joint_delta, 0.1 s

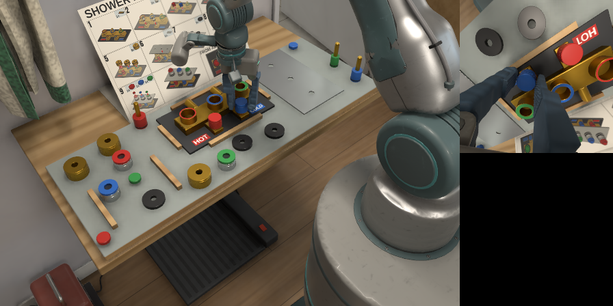R joints 0 38 112 -1 29 48, 533 -2 67, 0 -1 -100, 73 68 -1, 35. Torso joints 185. Camera -152 469 773, 57 -38 -73, -58 -81 -4

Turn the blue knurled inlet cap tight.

R496494513509494193500
